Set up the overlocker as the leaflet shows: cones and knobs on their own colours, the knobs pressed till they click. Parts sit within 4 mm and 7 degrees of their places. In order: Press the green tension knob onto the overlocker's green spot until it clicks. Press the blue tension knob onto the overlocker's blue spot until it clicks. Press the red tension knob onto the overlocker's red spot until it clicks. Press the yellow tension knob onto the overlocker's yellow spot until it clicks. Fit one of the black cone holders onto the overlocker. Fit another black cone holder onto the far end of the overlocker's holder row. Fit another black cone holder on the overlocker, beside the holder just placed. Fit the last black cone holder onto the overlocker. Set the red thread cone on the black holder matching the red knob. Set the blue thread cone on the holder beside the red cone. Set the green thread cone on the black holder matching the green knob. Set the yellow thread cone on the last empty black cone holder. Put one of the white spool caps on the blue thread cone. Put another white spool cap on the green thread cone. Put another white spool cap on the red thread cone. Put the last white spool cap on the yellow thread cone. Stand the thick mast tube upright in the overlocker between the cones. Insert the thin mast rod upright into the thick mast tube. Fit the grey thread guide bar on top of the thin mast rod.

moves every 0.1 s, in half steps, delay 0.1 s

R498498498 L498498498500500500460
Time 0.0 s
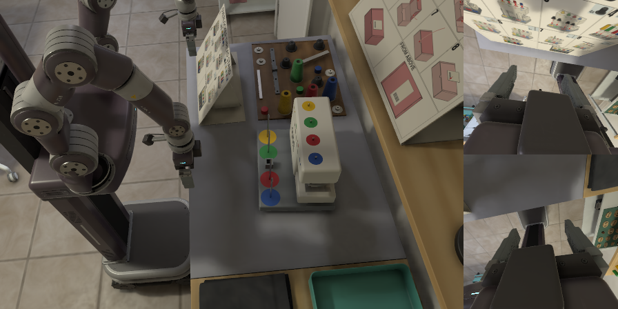C556 R461730389500600500507500400094e423615381 L452742537501600501507501400094e425627508

R500496488500504500500 L498484498500500500460
R502490472500512500500 L498460498500500500460
R504482452500522500500 L498438498500500500487
R504474436500528500500 L496428498
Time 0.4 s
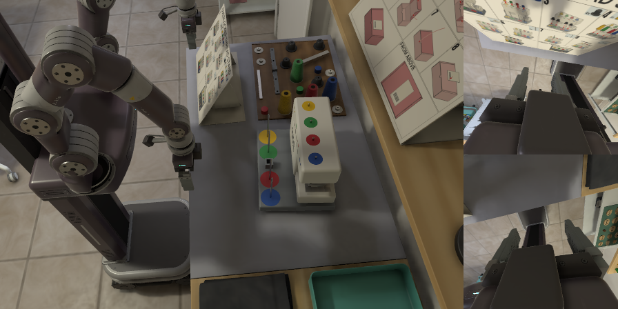C556 R461728384500600500499500400094e421614379 L452735537500600501507501400045e422623505

R502472426500532500500e487484474 L496450498e484482484
R498470421500534500500e483484474 L498488498
R494472423498534500500e479488477 L500512498
R490470424498534500500e476488481
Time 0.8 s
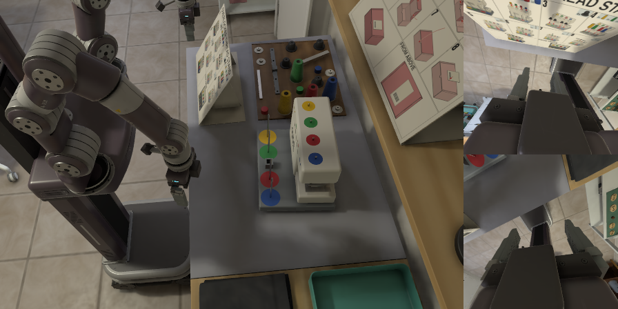C556 R461723370500600501479501402094e419611375 L452730537500600500507500400045e420621503

R482470423498536500500
R478470423498536500500
R475472426498532502500 L496498498
R476474436498528502500
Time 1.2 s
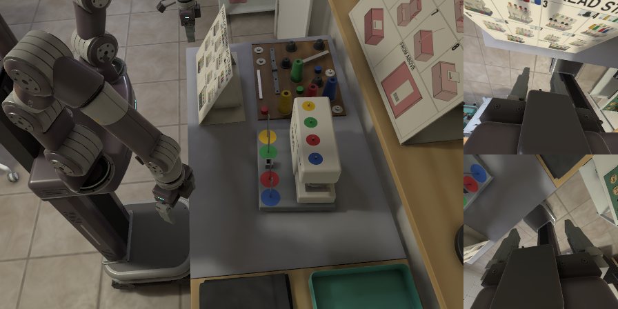C556 R458717355501600501455501411094e414609371 L452731537500600500507500400045e421621503

R480480451498524500500
R482486465498518500500
R488492480
hold
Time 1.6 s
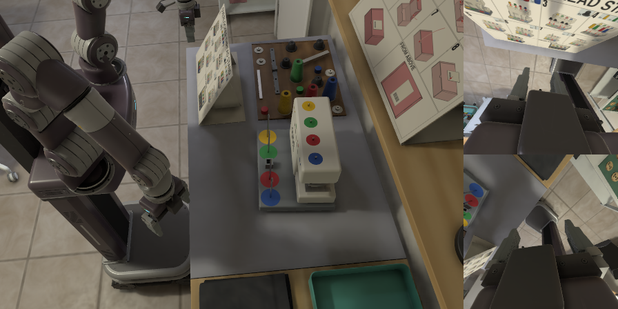C556 R454713346501600500442501419094e410608370 L452731537500600500507500400045e421621503

hold
R498500498
R498500498500502500500
hold
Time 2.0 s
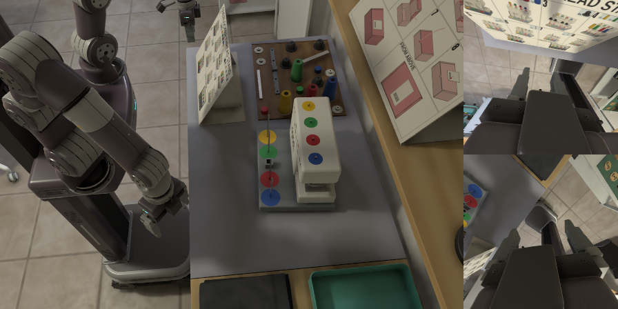C556 R454713345500600500442500419094e410608370 L452731537500600500507500400045e421621503

hold
L498496500
hold
hold
L498500498
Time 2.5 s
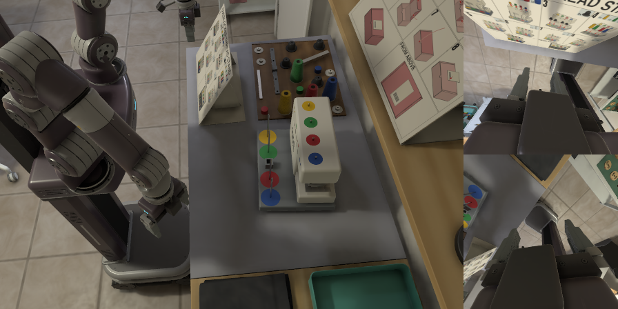C556 R454713345500600500441500419094e410608370 L452731537500600500507500400045e421621503

B501503498
B503511491
B507522481
L499502506500500500500 B511532472
L501504510 B515542464
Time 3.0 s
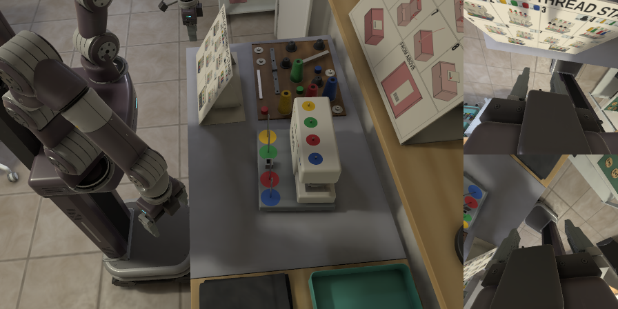C556 R452714347501600500438501421094e409608376 L457730539501600501504501400045e427621509

B518550458
B521557451
B523561447
B524564445
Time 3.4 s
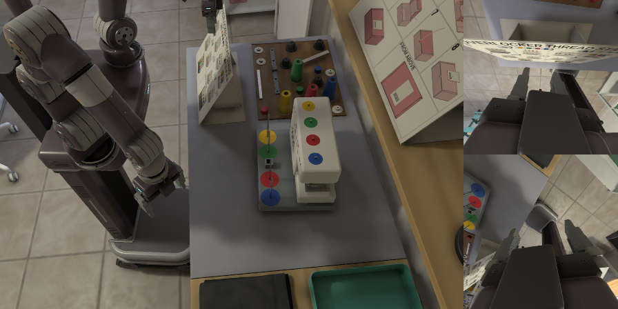C556 R449713360501600500430500428094e409608390 L475731549501600501493501400045e440621521

B524565444
B524564445
B522561448
B520556452
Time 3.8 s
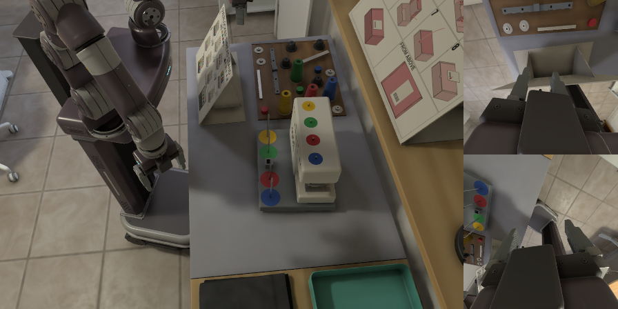C556 R447713377500600500420500440094e413608413 L503731560501600501477501403045e464621537

B518548458
B515540465
B511531473
B507522481
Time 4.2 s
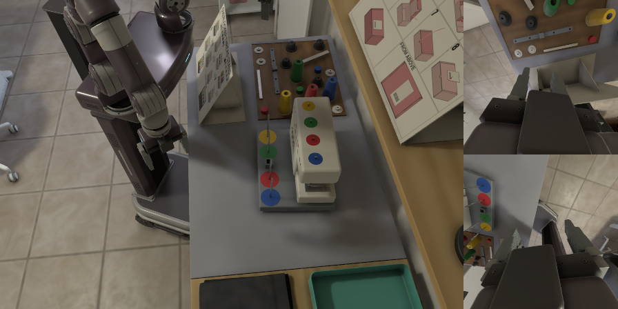C556 R448713390500600500413500451094e418608430 L527731565500600500465500406045e484621546

hold
hold
hold
hold
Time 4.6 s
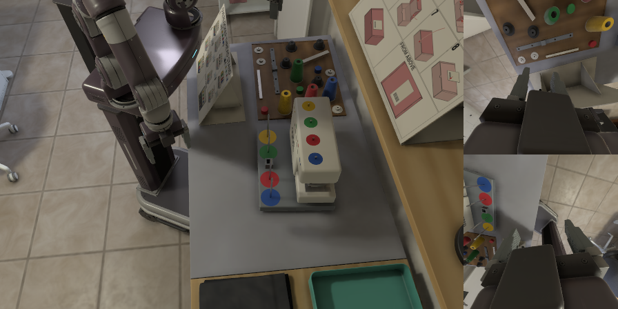C556 R448713393500600500411500454094e420608434 L532731565500600500462500408045e489621549

R501498502
hold
hold
hold
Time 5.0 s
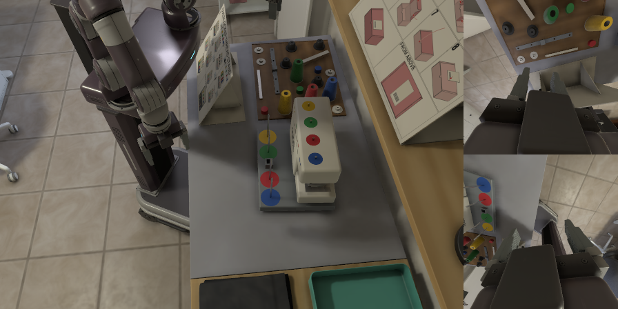C556 R448713393500600500411500454094e419608435 L532731565501600501462501408045e489621549

hold
L506516487501502497500
L517536475
L529556462502498493500
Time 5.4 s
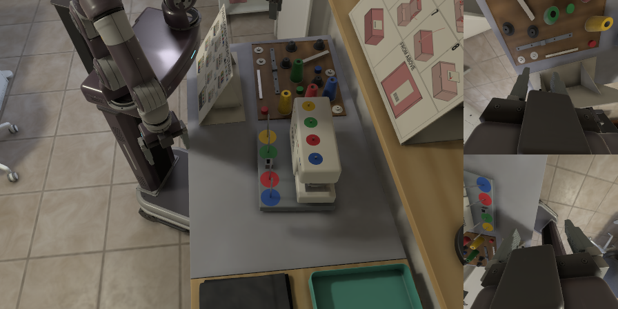C556 R448713393500600500411500454094e419608435 L533732564501600501461501408045e490621549

L537566453502492487500
L540572446502484480500
L542570445500478477500
L542568445498474475500
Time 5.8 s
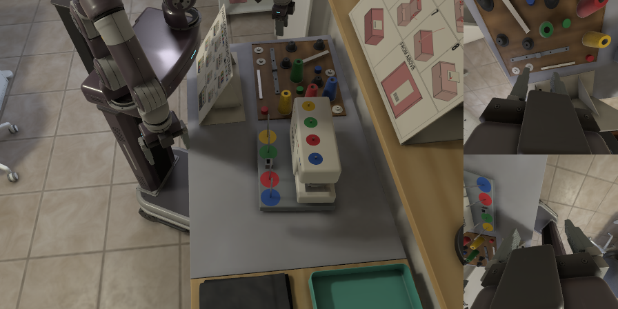C556 R448713393500600500411500454094e419608435 L540745555509600502467505406045e499629545

L542564445495474474500
L542560445493474475500
L542556445491474475500e539552467
Re503498497 L545560440492470477500e545558459
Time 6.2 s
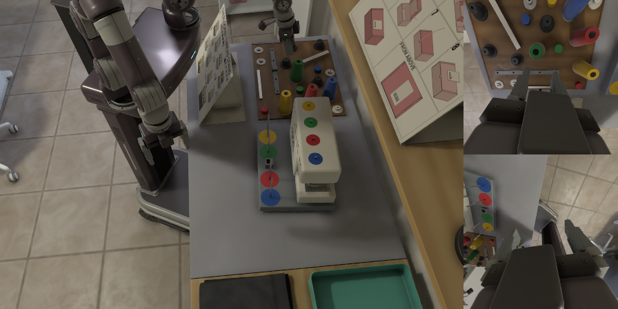C556 R448713393500600500411500454094e419608435 L549759544524597503485506401045e507640540

L545562440495468479500
L537574449498468482500
L531580462499470484500
L517584477497474486500
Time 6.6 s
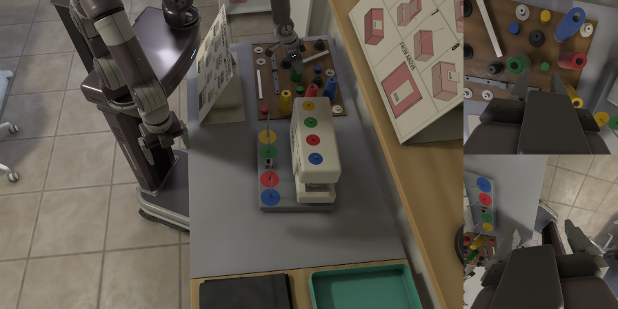C556 R448713393500600500411500454094e420608434 L558773532537593506508503400045e516653530

L507576491496482489500
L502558499
L500538500499496496500
L498518501
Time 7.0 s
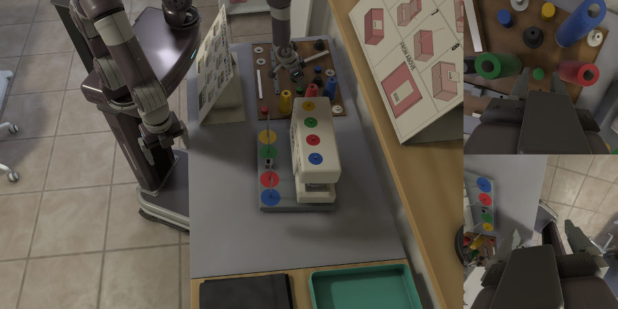C556 R448713393500600500411500454094e419608434 L561789529542590510521500402045e520670526

hold
hold
hold
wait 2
Re496510506 L498510501499500503500
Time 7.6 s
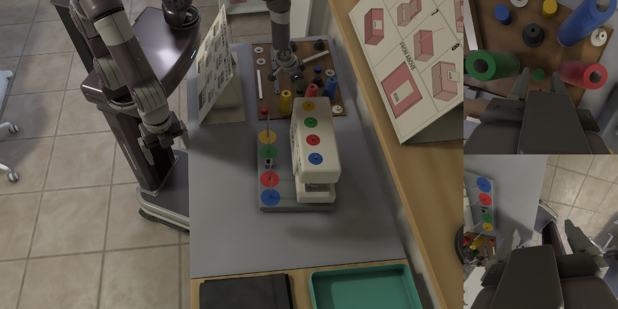C556 R448713393500600500411500454094e420608434 L561792529543590510522500402045e520672525

L497522503
L497528503
L498528501
L496528501
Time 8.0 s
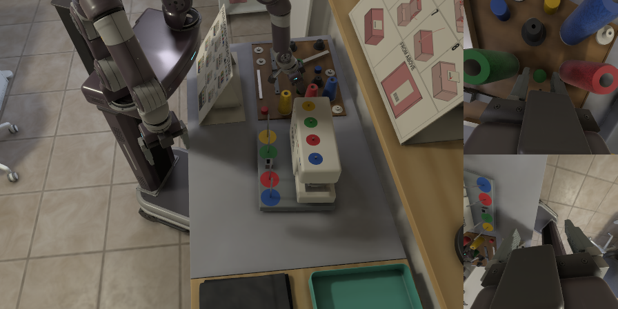C556 R448713393500600500411500454094e419609435 L561797530542590509522500402045e520676526

L498522501
hold
L497502499
hold
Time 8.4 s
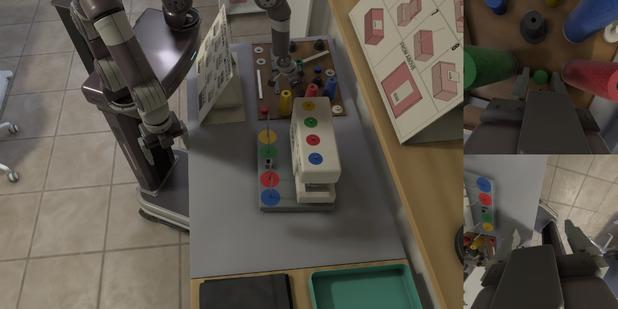C556 R448713393500600500411500454094e419609435 L561801530542590509522500402045e521681526

hold
L498498501500500500472
hold
hold
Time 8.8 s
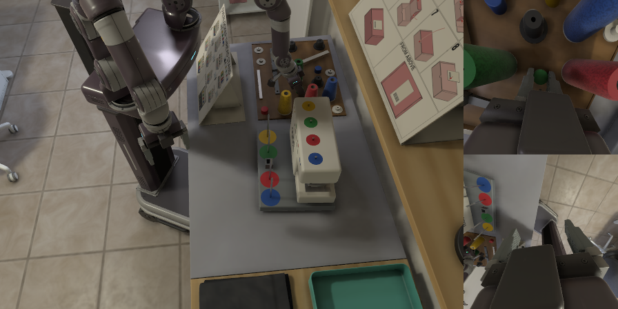C556 R448713393500600500411500454094e419609435 L560801530542590509522500402029e521681526

hold
L498494501
L498472501
L498444501
L499416496500502500500
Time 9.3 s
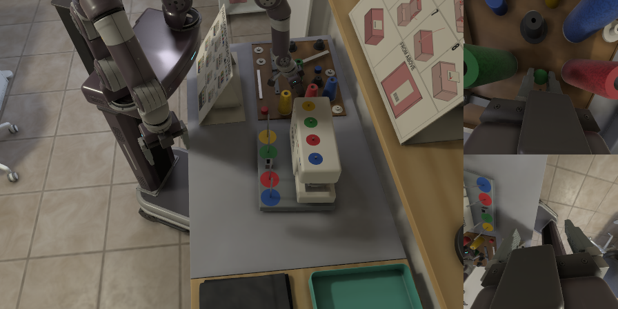C556 R448713393500600500411500454094e419609435 L560799530542590509522500402028e521679526

L499400490499506498500
L499390473499510498500
L498392458499516496500
L499398441499522496500
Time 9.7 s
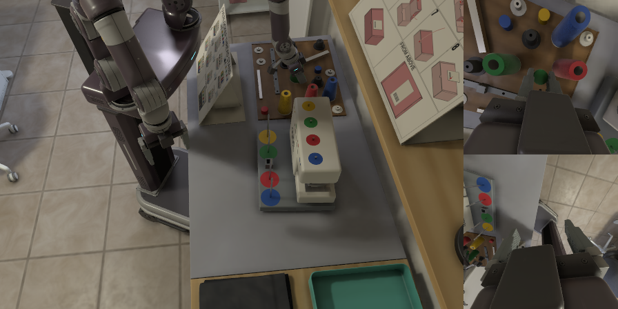C556 R448713393500600500411500454094e419609435 L560777526543590507517499401028e515656524

L496404429496526495500
L497410418496530495500
L495418413494534496500
L496424404494536494500
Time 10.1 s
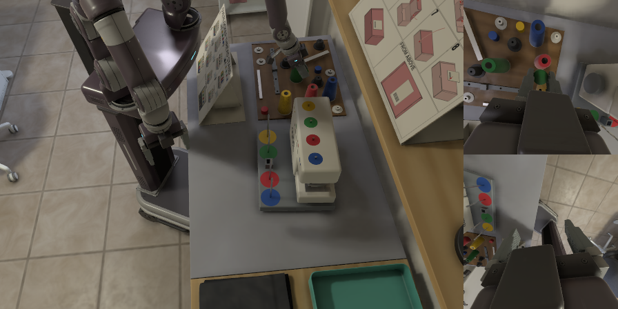C556 R448713393500600500411500454094e419609435 L560760513547588498501497400028e508644520

L495428400494536494500
L494436396496534495500
L494442398501532497500
L495454413502528499500
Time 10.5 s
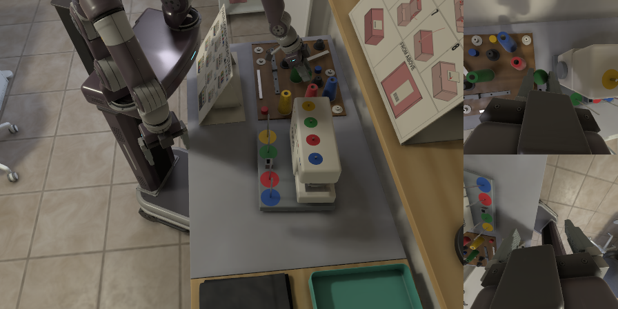C556 R448713393500600500411500454094e419609435 L558744490547586483473495404028e498633512

L495466430503522501500
L495472438503518501500
L495472443503516503500
L494478451503512503500
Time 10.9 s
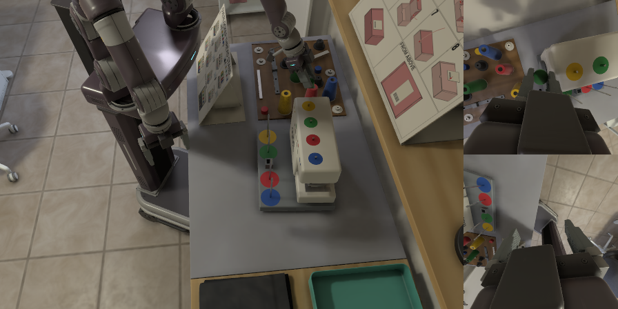C556 R448713393500600500411500454094e419609435 L558737476544587477459497409028e495631508

L491484456501510502500
L492488460502510499500
L496486463503510501500
L496486463503510501500
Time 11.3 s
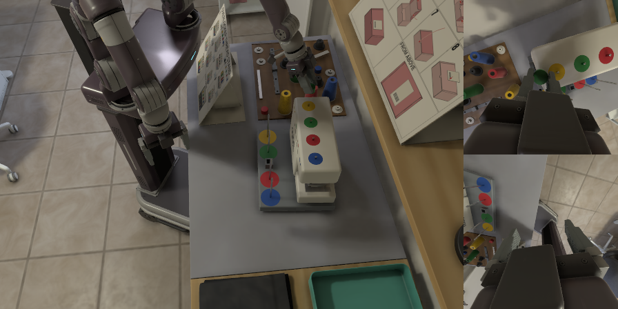C556 R448713393500600500411500454094e419609435 L557734468541588476452498412028e494631505

L494486458501512502500
L493482431503518501500
L490482406503522503500
L490494400503522503500
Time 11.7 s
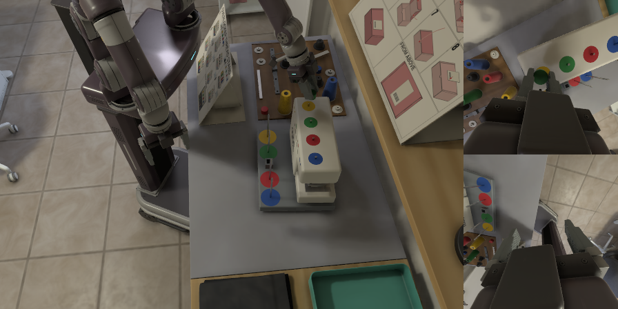C556 R448713393500600500411500454094e419609435 L556731458537589474444499417028e494632501

L491510412503518501500
L494526445500512500500
L497530480
L498520501
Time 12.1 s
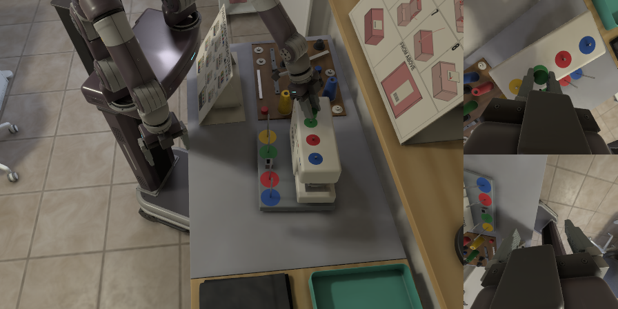C556 R448714392500600500411500454094e419609435 L555733440533590473434501425028e495638492

L499504504
L499498503500500500500
hold
hold
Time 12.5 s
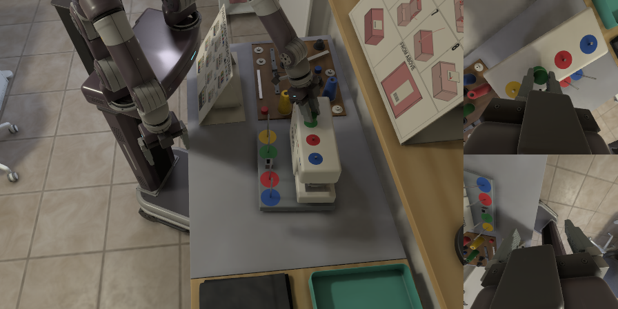C556 R448713393500600500411500454094e419609435 L555736439533590472434500425028e495640491

hold
hold
L498498505
L498498507
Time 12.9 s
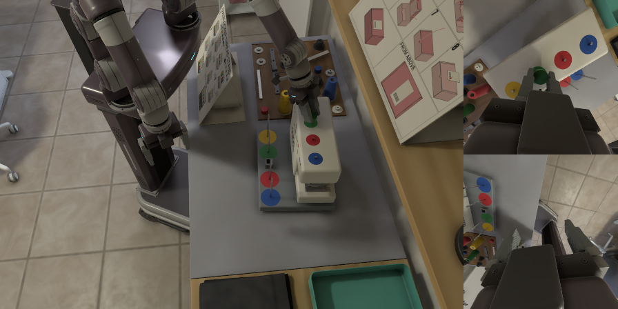C556 R448713393500600500411500454094e419609435 L555736439533590472434500425028e495640491

L499498504
hold
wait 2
L499500503
L499506504
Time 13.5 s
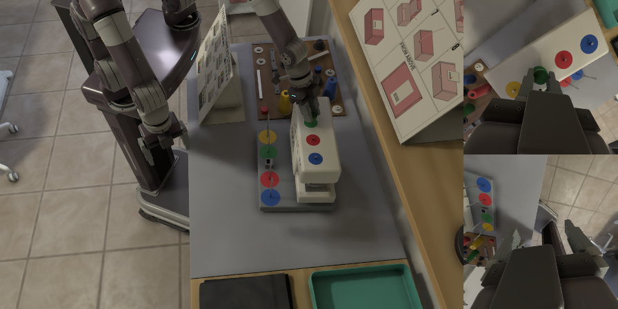C556 R448713393500600500411500454094e419609435 L555736440532590472434500425028e495640492

L499510504
L499510504
L499508503
L499508503
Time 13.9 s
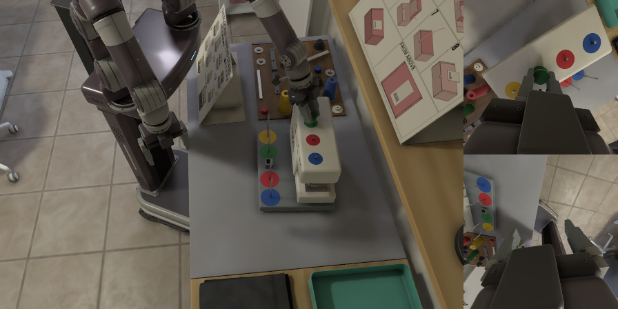C556 R448713393500600500411500454094e419609435 L555738440532590472434500425028e496641491

L499512503
L499516503
L499522503
L500512500
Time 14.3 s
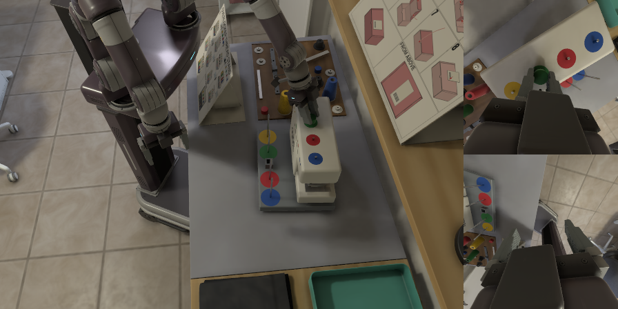C556 R448714393500600500411500454094e419609435 L555740440533590472434500425028e497642491

L499512503
L499516503
L499522503
L499526503
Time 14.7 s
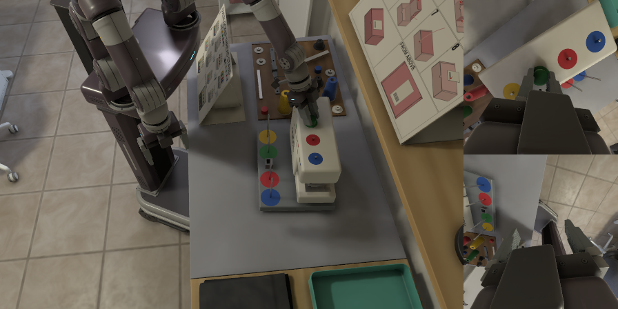C556 R447713393500600500411500454094e419609435 L555740440533590471434500425028e497643491

L499532503
L501534502
L501540502
L504502499501500502500
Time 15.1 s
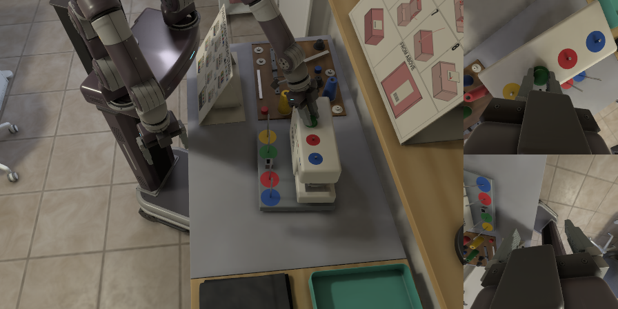C556 R447713393501600500411500454094e419609435 L555741440534589470434501425028e497643490

L502502499503500503500
hold
L502502499
hold
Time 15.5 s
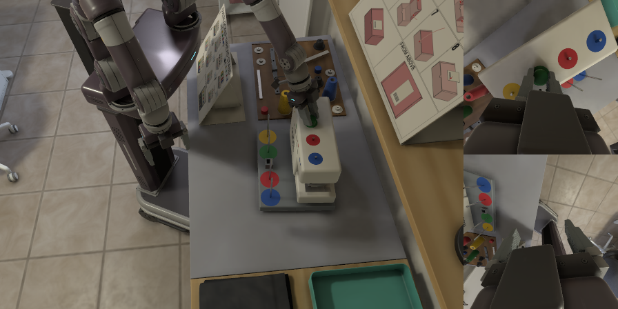C556 R448713393500600500411500454094e419609435 L555741440533590471434500425028e497642491

hold
L500500500500500500500
hold
hold
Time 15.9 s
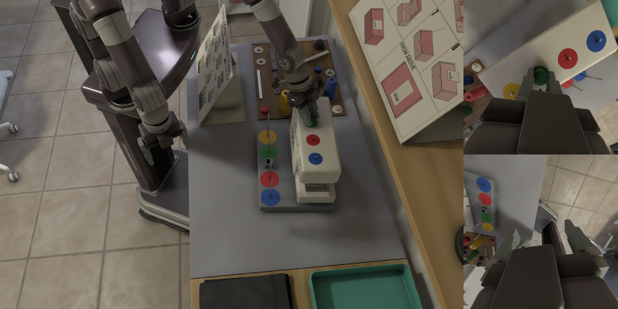C556 R448713393500600500411500454094e419609435 L555741440533590471434500425028e497643491

hold
L500500500500500500517
hold
hold
hold
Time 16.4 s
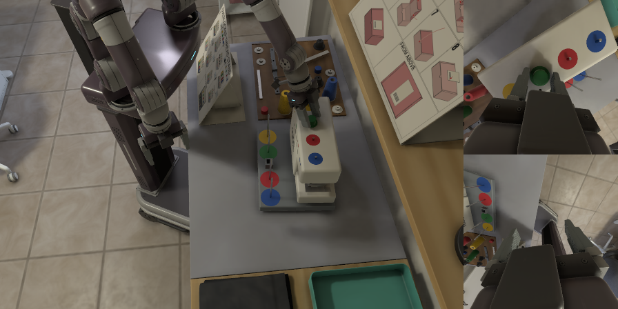C556 R448713393500600500411500454094e419609435 L555741440533590471434500425045e497643490

hold
L489488512
L476476528502498499500
L468468554503498501500
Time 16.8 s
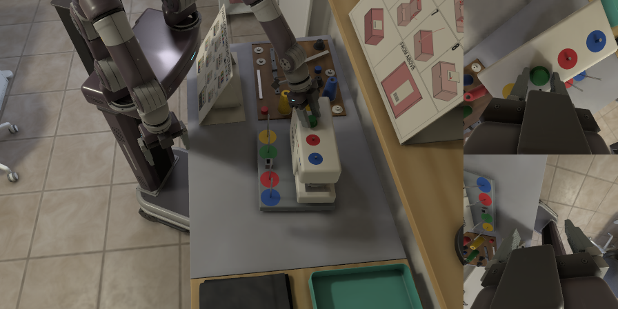C556 R448713393500600500411500454094e419609435 L554740440533590471434500425045e496642491

L464466578504498501500
L477476597507496502500
L492492611510494503500
L508508614510492503500
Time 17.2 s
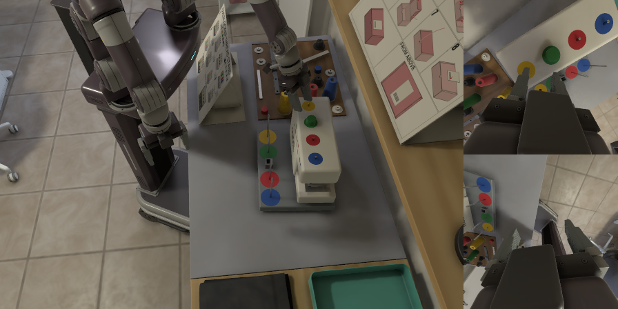C556 R448713393500600500411500454094e419609435 L548734457533591475436503423045e492630501

L517518615510492503500
L522526611510490505500
L528532611512492504500
L531536608510492503500
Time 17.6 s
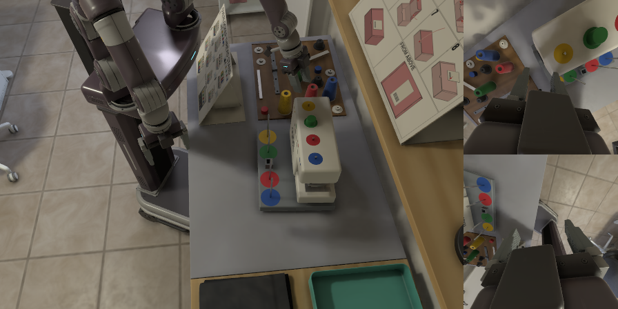C556 R448713393500600500411500454094e419609435 L551738477532593482440506420045e494630508

L532540605505494502500
L534542603501496502500
L533544601496498501500
L532546599494500500500
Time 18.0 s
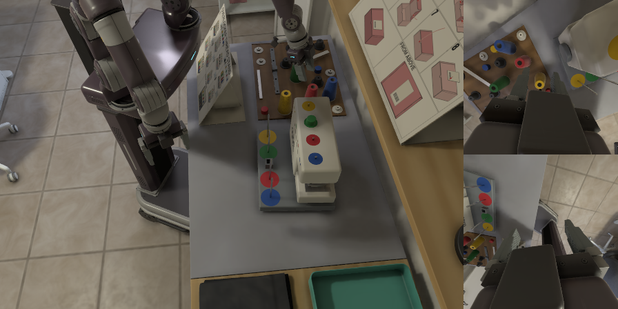C556 R448713393500600500411500454094e419609435 L558746498530594487443507418045e502635518

L534548596493500498500
L534550592493500498500
L534554592493500498500
L534556590494502496500
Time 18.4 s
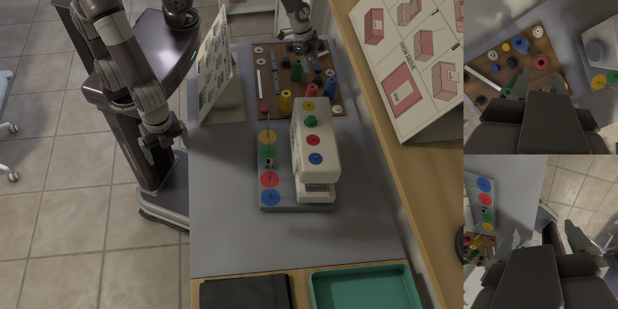C556 R448713393500600500411500454094e419609435 L567758520530594481442502418045e507651534

L535556589494502496500
L535558587494500496500
L535560587496500495500
L533562584498498494500
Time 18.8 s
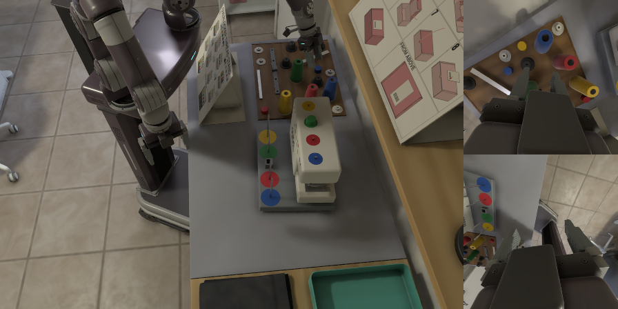C556 R448713393500600500411500454094e419609435 L573768536531592477442500419045e511662543

L533566582498498494500
L530568574500496494500
L524568564
L518558545
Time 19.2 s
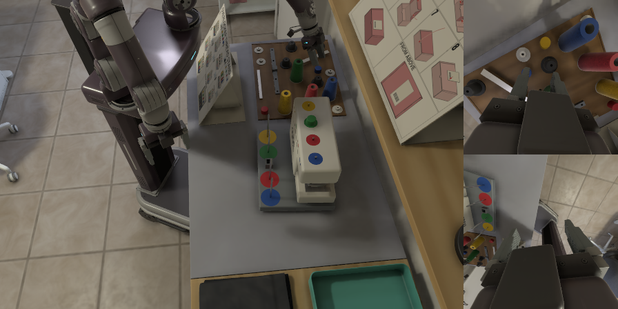C556 R448713393500600500411500454094e419609435 L580782553534591476442500418045e514680554

L510544524501498497500
L503526509
L499510503
hold
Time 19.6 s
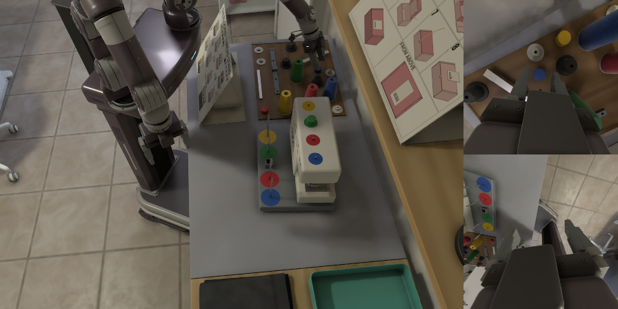C556 R448713393500600500411500454094e419609435 L583792559535591476443500418045e515692557

L497498499
hold
hold
hold
L499496496
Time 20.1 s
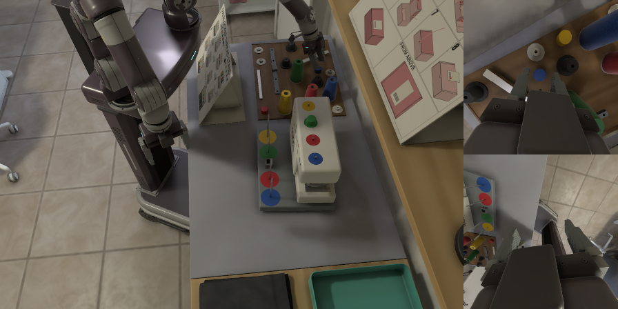C556 R448713393500600500411500454094e419609435 L583793559536591477443501418045e515692557

hold
hold
hold
L497514503
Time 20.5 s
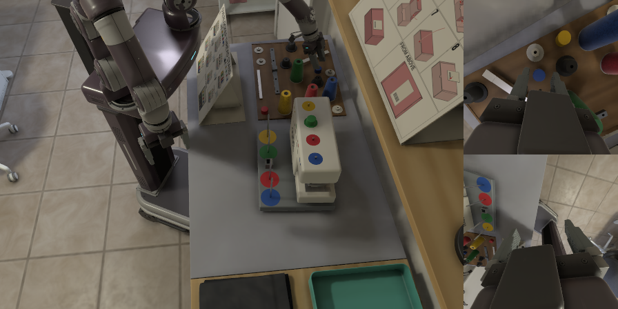C556 R448713393500600500411500454094e419609435 L583792559536591477443501418045e515692557

L497530503500498500500
L497538503
L498532501
L496520499
